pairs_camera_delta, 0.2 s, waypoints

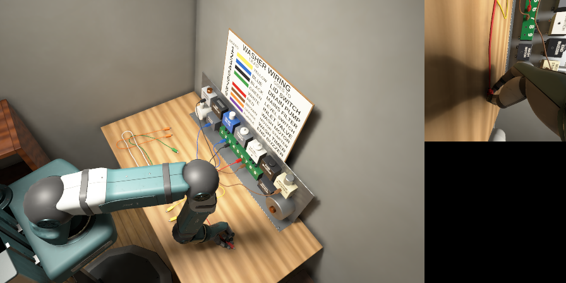R 68 399 1108, 53 78 33, 59 -62 51, 0, tips 15 36 124, 16 56 126, 7 44 66. Base. Camera 1134, 7 -59 -80

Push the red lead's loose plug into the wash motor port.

position x=+1 y=-5 z=-4 rotation rx=-0.6 ry=-0.5 rz=-0.3 thumb thumb_x=+3 thumb_y=+25 thumb_z=-11 index index_x=+5 index_y=-27 index_z=-13 middle middle_x=+0 middle_y=+0 middle_z=-3
